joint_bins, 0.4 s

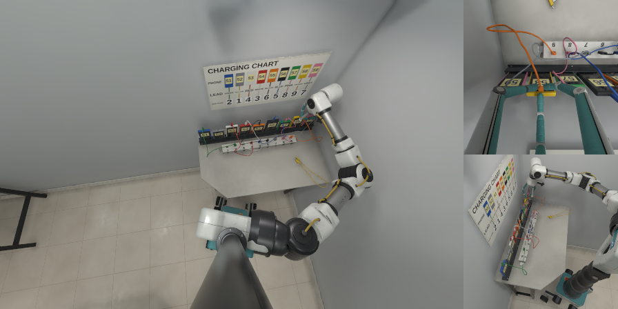R joints 70 45 -62 89 71 -91 -42, 697 -298 173, 20 7 -98, 16 98 11, 13, tips 0 -12 199, 11 6 199, -13 6 198. Torso joints 429. Base. Camera 39 2 1078, 35 8 -93, 20 -98 -1

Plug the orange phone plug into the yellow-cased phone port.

114 144 137 153 117 157 135 0 128 128 128 128 128 128 129 128 128 128 128 128 128
